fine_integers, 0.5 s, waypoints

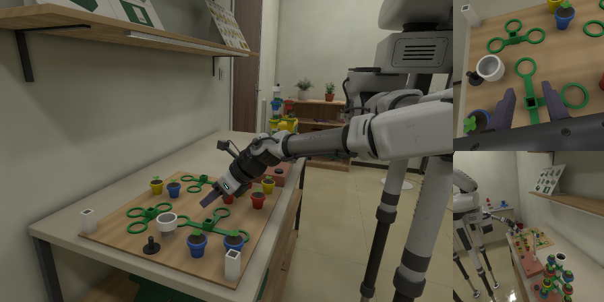R 611 202 102, 69 -1 -72, 0 -100 1, 41. Base. Camera 329 758 434, 37 -88 -30, -92 -39 1
61122,20228,10178,29015,11,11728,4050,0,0,0

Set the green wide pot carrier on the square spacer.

60842,20772,3019,29098,221,11752,4050,-17,-20,0
